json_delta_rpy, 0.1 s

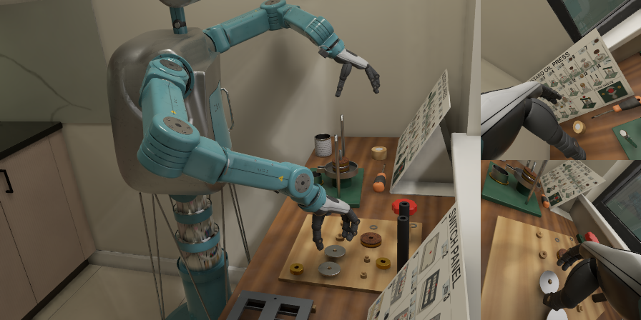R 424 -345 55, 0 0 -100, 86 51 0, 60, tips 15 9 124, 24 84 125, 7 84 125. L 543 166 262, 0 0 -100, -100 -8 0, 96, tips 15 12 123, 24 -105 124, 6 -106 125. Base. Camera 380 -1303 680, -14 91 -39, 99 10 -12

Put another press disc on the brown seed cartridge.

{"right": {"position": {"x": 0.7, "y": -0.1, "z": -4.6}, "thumb": {"thumb_x": -0.1, "thumb_y": 1.8, "thumb_z": 0.0}}}
